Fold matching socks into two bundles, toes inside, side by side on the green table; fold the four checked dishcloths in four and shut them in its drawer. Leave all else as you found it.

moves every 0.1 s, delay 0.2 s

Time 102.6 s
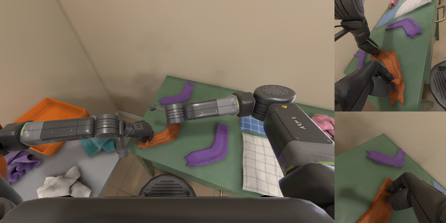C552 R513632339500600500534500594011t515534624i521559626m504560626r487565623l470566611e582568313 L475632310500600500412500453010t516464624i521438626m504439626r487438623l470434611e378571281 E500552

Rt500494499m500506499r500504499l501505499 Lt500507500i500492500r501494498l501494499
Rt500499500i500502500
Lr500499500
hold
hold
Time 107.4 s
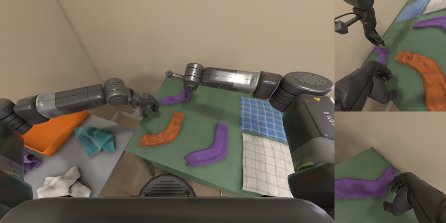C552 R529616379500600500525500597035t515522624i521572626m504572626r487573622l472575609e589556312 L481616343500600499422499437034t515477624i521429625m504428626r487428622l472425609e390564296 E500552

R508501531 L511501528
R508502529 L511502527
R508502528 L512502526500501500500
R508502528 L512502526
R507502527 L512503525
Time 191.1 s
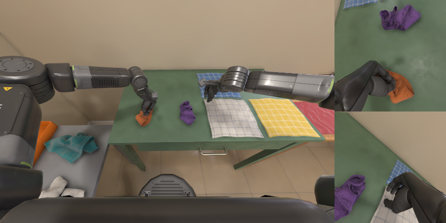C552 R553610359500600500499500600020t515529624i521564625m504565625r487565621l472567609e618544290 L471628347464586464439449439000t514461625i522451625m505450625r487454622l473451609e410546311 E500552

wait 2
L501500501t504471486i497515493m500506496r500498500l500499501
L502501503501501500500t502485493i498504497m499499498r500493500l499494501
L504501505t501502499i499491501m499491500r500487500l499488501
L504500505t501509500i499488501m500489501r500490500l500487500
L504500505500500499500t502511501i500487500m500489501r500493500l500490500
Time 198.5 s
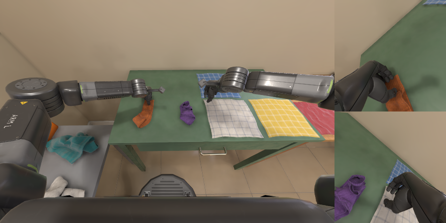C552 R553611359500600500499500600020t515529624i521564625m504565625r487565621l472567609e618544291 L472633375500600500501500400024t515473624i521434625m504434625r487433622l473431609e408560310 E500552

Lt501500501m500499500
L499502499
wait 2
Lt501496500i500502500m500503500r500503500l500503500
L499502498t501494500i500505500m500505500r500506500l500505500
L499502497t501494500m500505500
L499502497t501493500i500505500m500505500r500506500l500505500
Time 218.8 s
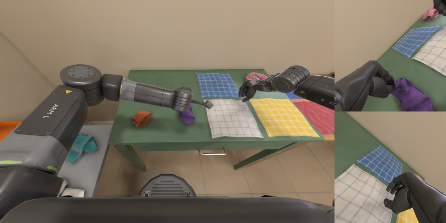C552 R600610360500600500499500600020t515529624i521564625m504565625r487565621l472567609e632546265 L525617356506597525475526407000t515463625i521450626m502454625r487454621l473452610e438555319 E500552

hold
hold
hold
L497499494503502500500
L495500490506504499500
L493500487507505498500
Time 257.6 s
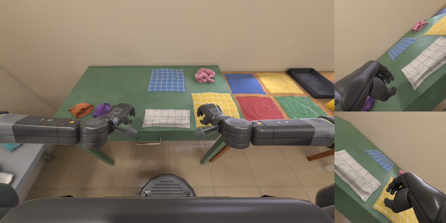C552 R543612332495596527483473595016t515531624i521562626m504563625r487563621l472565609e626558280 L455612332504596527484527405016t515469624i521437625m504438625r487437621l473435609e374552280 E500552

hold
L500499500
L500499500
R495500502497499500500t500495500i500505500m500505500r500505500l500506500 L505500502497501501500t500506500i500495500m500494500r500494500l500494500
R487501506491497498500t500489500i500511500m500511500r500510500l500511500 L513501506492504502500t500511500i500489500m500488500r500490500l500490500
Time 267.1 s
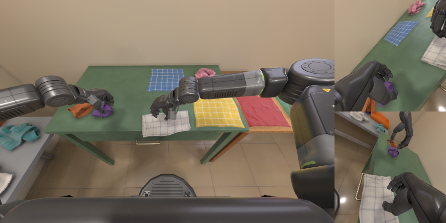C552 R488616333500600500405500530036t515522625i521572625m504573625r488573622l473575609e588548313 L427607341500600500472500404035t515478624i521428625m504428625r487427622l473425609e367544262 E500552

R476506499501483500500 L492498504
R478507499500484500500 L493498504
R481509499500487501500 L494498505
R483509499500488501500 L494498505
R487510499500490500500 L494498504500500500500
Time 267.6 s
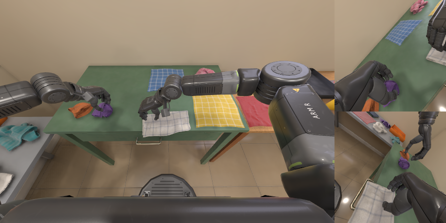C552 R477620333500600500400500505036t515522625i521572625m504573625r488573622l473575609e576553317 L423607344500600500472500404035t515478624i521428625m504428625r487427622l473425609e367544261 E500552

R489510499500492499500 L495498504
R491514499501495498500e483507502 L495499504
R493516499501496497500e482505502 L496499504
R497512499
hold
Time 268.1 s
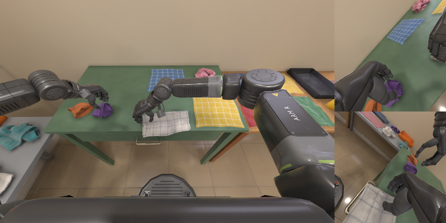C552 R472627333503600500400503492036t515522625i521572625m504573625r488573622l473575609e567559318 L420607346500600500472500404035t515478624i521428625m504428625r487427622l473425609e367544261 E500552

hold
hold
hold
hold
hold
hold
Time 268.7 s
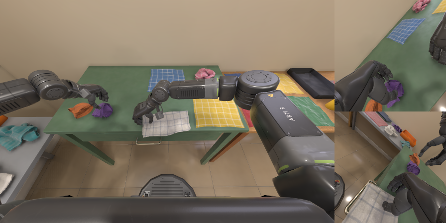C552 R471628333503600500400503492036t515522625i521572625m504573625r488573622l473575609e567560318 L420607347500600500472500404035t515478624i521428625m504428625r487427622l473425609e367544261 E500552

L501498499
L502497499
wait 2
L501499499
hold
R501500499
R502505499
R502511499
R501514499
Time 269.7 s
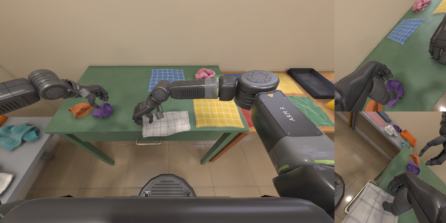C552 R471629333503600500400503492036t515522625i521572625m504573625r488573622l473575609e567560318 L420607347500600500472500404035t515478624i521428625m504428625r487427622l473425609e367544261 E500552

R501513499
R501509499
R501505500
R502504500
R502503500i500502500
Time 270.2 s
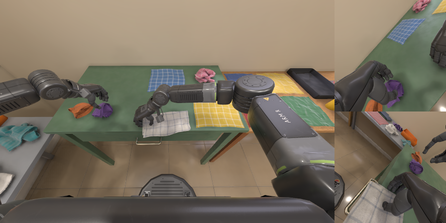C552 R471634333502600500400503491036t515521625i521571625m504573625r488573622l473575609e566563318 L420607347500600500472500404035t515478624i521428625m504428625r487427622l473425609e367544261 E500552

R502502500
Rt499501500i500502501
hold
Ri500502501
hold
Ri500503500
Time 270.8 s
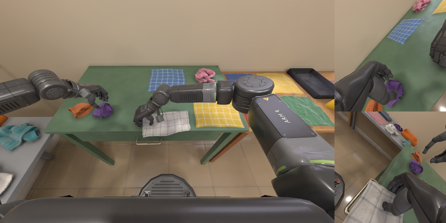C552 R471634333503600500400503491035t515521625i521571625m504573625r488573622l473575609e566563318 L420607347500600500472500404035t515478624i521428625m504428625r487427622l473425609e367544261 E500552

hold
R502502499t500506499i500496500m500496500r500495500l500496500
R503502499t500506499
R504502500t500505500m500495500r500495500l500496500
R506502500t500503500i500495500m500495500r500495500l500495500
R507502500t500503500i500494499m500495500r500495500l500495500
R506502499t500503500i500494500m500495500r500494500l500495500
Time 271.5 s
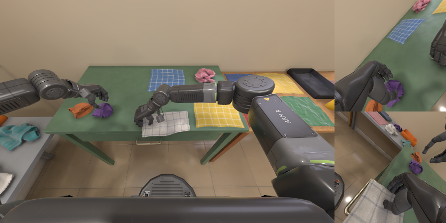C552 R472633333502600500400502492026t515527624i521570626m504567625r488567622l472570609e567563318 L420607347500600500472500404035t515478624i521428625m504428625r487427622l473425609e367544261 E500552

R506502499t500503500i500494500m500495500r500494500l500495500
R505502499t500503500m500495500r500494500l500494500
R506502500t500503500i500493499m500495500r500494500l500494500
R506502500t500503500i500493499m500495500r500494500l500494500
R506502500t500504501i500494500m500495500r500494500l500494500
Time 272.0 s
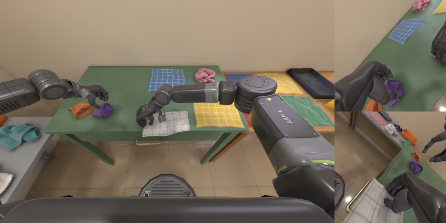C552 R473634333502600500400502492015t515531624i521563626m504560626r488558622l472561609e568563318 L420607347500600500472500404035t515478624i521428625m504428625r487427622l473425609e367544261 E500552

R505502499i500495500m500494500r500494500l500494500
R505502499t500504500i500495500m500494500r500494500l500494500
R505502499t500505500i500494500m500494499r500495499l501494500
R505502500t500506500i500494500m500493499
Rt500506500i499493499m500493499
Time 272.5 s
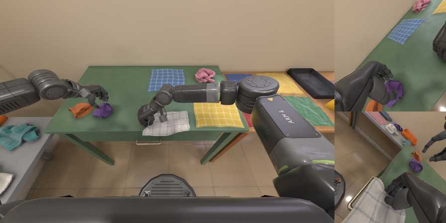C552 R475633333503600501400503492003t515537625i522556626m504554626r488548622l472551610e569563317 L420607347500600500472500404035t515478624i521428625m504428625r487427622l473425609e367544261 E500552

Rt500504499i499493498m500495499
Rt501516495i499489496m501494497
Rt502527489i498484494m501491495
R503502499t503535484i498480492m501488494
R503502499
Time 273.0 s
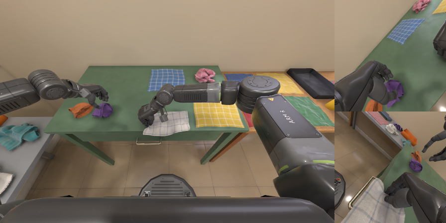C552 R475633333503600501400503492000t515539625i521553626m504552627r488547621l473549610e570563317 L420607347500600500472500404035t515478624i521428625m504428625r487427622l473425609e367544261 E500552

hold
Rt504534484i499480492
hold
hold
Rt503534484
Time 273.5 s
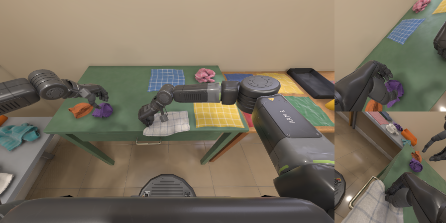C552 R475633333503600501400503492000t516540625i522552626m501550626r488547621l473549610e570563317 L420607347500600500472500404035t515478624i521428625m504428625r487427622l473425609e367544261 E500552

hold
R504497499500500501500m503491495
R507491499500500503500
R510484500499500505500
R512480500499500506500
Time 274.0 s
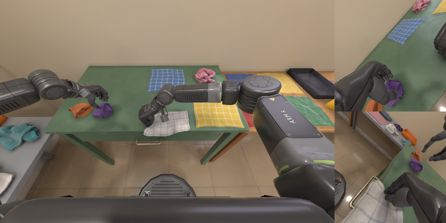C552 R477631333501600500400501492000t516541625i523552626m504548626r488547621l473549610e572563317 L420607347500600500472500404035t515478624i521428625m504428625r487427622l473425609e367544261 E500552

R514479500499500507500
R515479500499500508500
R516480501499500508500
R517481502499500508500
R517483501499500508500
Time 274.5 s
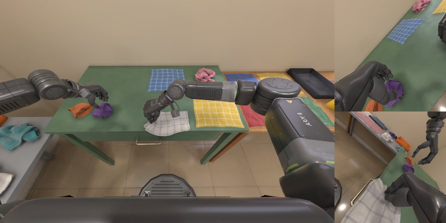C552 R482622334489599499401489492000t517541625i523552626m504548626r488547621l473549610e583563314 L420607347500600500472500404035t515478624i521428625m504428625r487427622l473425609e367544261 E500552

R516486502500501508500e522502490
R511490501500501506500
hold
hold
hold
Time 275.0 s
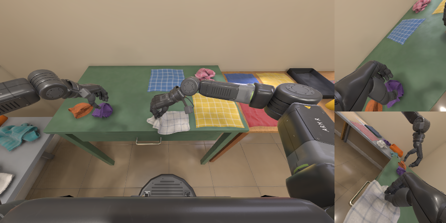C552 R488616335478598499403478493000t517541625i523552626m504548626r488547621l473549610e592564310 L420607347500600500472500404035t515478624i521428625m504428625r487427622l473425609e366544261 E500552

hold
hold
hold
hold
R506497500500500503500
R512494501499500506500
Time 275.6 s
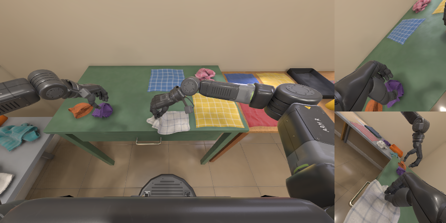C552 R488617335479598498403478493000t517541625i523552626m504548626r488547621l473549610e592564310 L420607347500600500472500404035t515478624i521428625m504428625r487427622l473425609e366544261 E500552

R517493502499500509500
R518493502500501510500
R519495502500501510500
R519496502499501510500
R520498502499500510500
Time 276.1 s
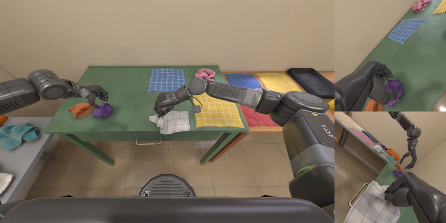C552 R494614336467594498406466494000t517541625i523552626m504548626r488547621l473549610e601571303 L420607347500600500472500404035t515478624i521428625m504428625r487427622l473425609e366544261 E500552

R521500503499500510500
R522502503499501510500
R523505502500501510500e513515481
R523507502500501509500
R523509503500500508500
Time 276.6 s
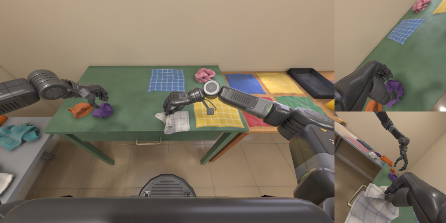C552 R503614337451587497413451495000t517541625i523552626m504548626r488547621l473549610e608580293 L420607347500600500472500404035t515478624i521428625m504428625r487427622l473425609e366544261 E500552

R521510503499500507500
R520510503499500506500
R518511502500501505500
R517511502500501504500
R515512502
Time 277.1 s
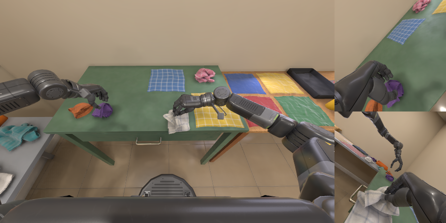C552 R514619339439579497421439496000t516541625i523552626m504548626r488547621l473549610e611586286 L420607347500600500472500404035t515478624i521428625m504428625r487427622l473425609e366544261 E500552

R514512501500500502500
R513513501500500502500
R511513501e500503497
R509512501
R508511501
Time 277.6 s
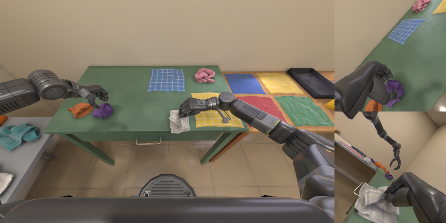C552 R521626340436577497423436497000t516541625i523552626m504548626r488547621l473549610e611590283 L420607347500600500472500404035t515478624i521428625m504428625r487427622l473425609e366544261 E500552

R505507500
R502502499500500501500
hold
hold
hold
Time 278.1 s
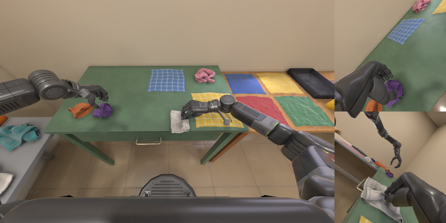C552 R523629341436577497423436497000t516541625i523552626m504548626r488547621l473549610e611591283 L420607347500600500472500404035t515478624i521428625m504428625r487427622l473425609e366544261 E500552

R498494500500501499500
R496489500
R494485499500500498500
R492485499500500497500
R491484499500500497500
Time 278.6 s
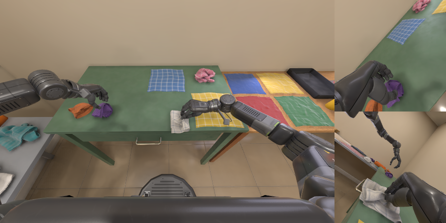C552 R521626341437578498422437497000t516541625i523552626m504548626r488547621l473549610e611589283 L420607347500600500472500404035t515478624i521428625m504428625r487427622l473425609e366544261 E500552

R490485499500500497500
R488485500500500496500
R486485499501500495500e499486511
R484485499501500494500
R482485499501501493500
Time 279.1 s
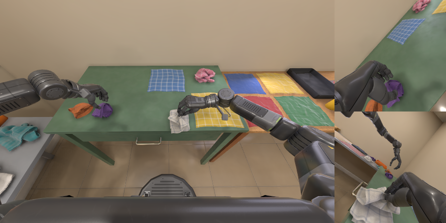C552 R516619341442581498419442497000t516541625i523552626m504548626r488547621l473549610e611584287 L420607347500600500472500404035t515478624i521428625m504428625r487427622l473425609e366544261 E500552

R480486498500500492500
R479487498500500491500
R478489498500500491500
R477490499501500490500
R476494499501500490500e484478522
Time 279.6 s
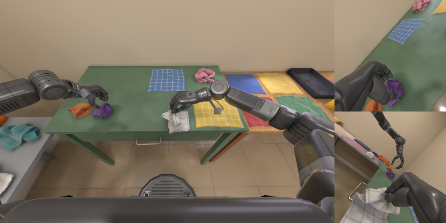C552 R505613340455589498411455497000t517541625i523552626m504548626r488547621l473549610e608576296 L420607347500600500472500404035t515478624i521428625m504428625r487427622l473425609e366544261 E500552

R477497499501500490500
R477501499500501491500
R476504499500501491500
R477508499501501490500
R478509499501501490500
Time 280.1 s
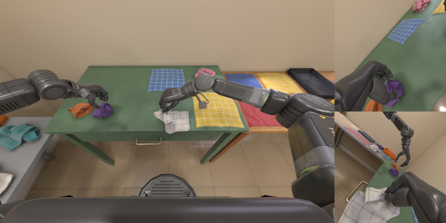C552 R494613340472596499404471498000t517541625i523552626m504548626r488547621l473549610e597567306 L420607347500600500472500404035t515478624i521428625m504428625r487427622l473425609e366544261 E500552

R478510499501501491500
R480510500500501492500e472489514
R483511500500501492500
R485512500501501492500
R486514499501501492500
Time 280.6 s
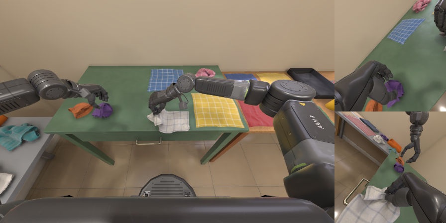C552 R484618340486599499401486499000t517541625i523553626m504548626r488547621l473549610e584561314 L420607347500600500472500404035t515478624i521428625m504428625r487427622l473425609e367544261 E500552

R487515500500501493500
R489515500500500494500
R489514500500500495500
R490513499
R491512499
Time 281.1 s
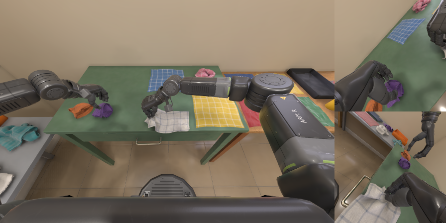C552 R478626341499600500400499500000t517542625i523553626m504549626r488547621l473549610e572561317 L420607347500600500472500404035t515478624i521428625m504428625r487427622l473425609e367544261 E500552

R492510499
R493509499
R495505499
hold
hold
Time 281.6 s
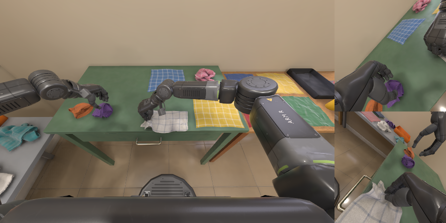C552 R473632341500600500400500500000t517542625i523553626m504549626r488547621l473549610e567565317 L420607347500600500472500404035t515478624i521428625m504428625r487427622l473425609e367544261 E500552

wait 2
R500499499t502528487i496483493m501493496r499502501l499502500
R498499499t500509495i498497498m500506499r499511502l496511501
R497499499t499488499i499513500m500518500r499521501l498520501
R497499499t499481500i500516500m500521500r500522500l500519500
R498499499t499476500i499517499m501518499r501515499l502512499e497496501
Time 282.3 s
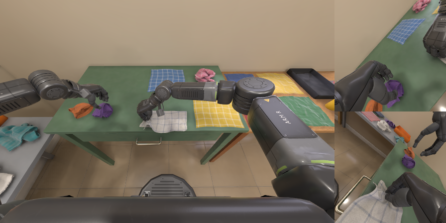C552 R472632341500600500400500500000t516541624i521557626m504555625r487558623l470560611e566565317 L420607347500600500472500404035t515478624i521428625m504428625r487427622l473425609e367544261 E500552

R498499499t499487501i500510499m501509500l502507499
R498498499t500495500i500503499m500503500l501505499
R498499499
R498499500t500501500
R498499499
